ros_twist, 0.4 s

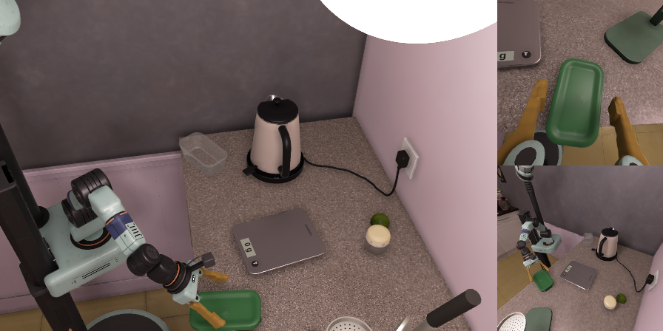R 223 -407 61, 57 -38 -73, -59 -80 -5, 100. Camera -62 -942 1080, 41 59 -70, 82 -57 0

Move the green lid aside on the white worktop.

twist: {linear: {x: -0.056, y: 0.038, z: 0.016}, angular: {x: 0.30, y: -0.42, z: -0.41}}
gripper: {position: 0.100}
